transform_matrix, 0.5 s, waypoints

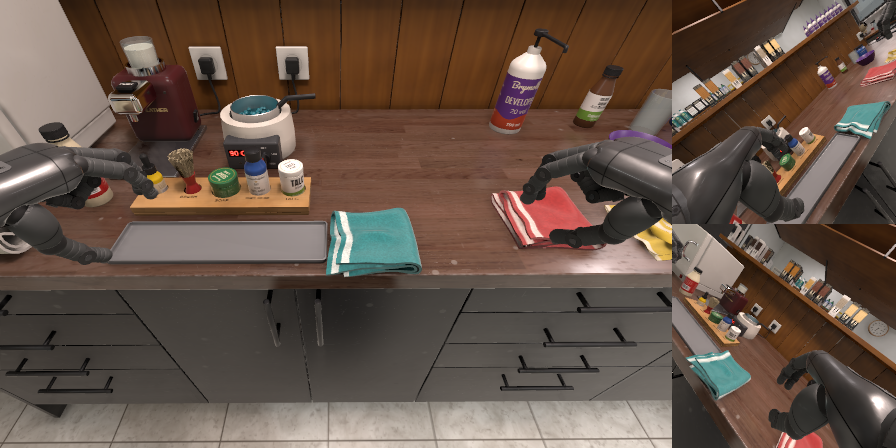R 382 -237 1095, 43 20 -88, 80 36 47, 35, tips 15 22 124, 24 72 125, 6 72 126, -10 40 66, -21 39 60. L 377 238 1090, 42 -20 -89, -80 39 -46, 66, tips 15 -6 124, 24 -87 125, 6 -88 125, -10 -40 66, -21 -39 60. Base. Head 0 39. Camera 119 1 1333, 72 0 -69, 0 -100 0
right matrix: -0.412 0.802 0.433 0.382 0.911 0.363 0.195 -0.237 -0.001 0.475 -0.880 1.095; gripper: 0.035; thumb: 0.015 0.022 0.124; index: 0.024 0.072 0.125; middle: 0.006 0.072 0.126; ring: -0.010 0.040 0.066; little: -0.021 0.039 0.060
left matrix: -0.441 -0.795 0.416 0.377 -0.898 0.393 -0.201 0.238 -0.004 -0.462 -0.887 1.090; gripper: 0.066; thumb: 0.015 -0.006 0.124; index: 0.024 -0.087 0.125; middle: 0.006 -0.088 0.125; ring: -0.010 -0.040 0.066; little: -0.021 -0.039 0.060
base: 0.000 0.000 0.000
head: -0.002 0.681

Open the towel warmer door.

right matrix: -0.412 0.802 0.433 0.382 0.911 0.363 0.196 -0.238 0.000 0.475 -0.880 1.094; thumb: 0.015 0.022 0.125; middle: 0.006 0.072 0.125; ring: -0.011 0.040 0.066
left matrix: -0.441 -0.795 0.416 0.377 -0.897 0.393 -0.201 0.237 -0.004 -0.461 -0.887 1.090; index: 0.024 -0.088 0.125; middle: 0.006 -0.087 0.125
base: 0.000 0.159 -0.002
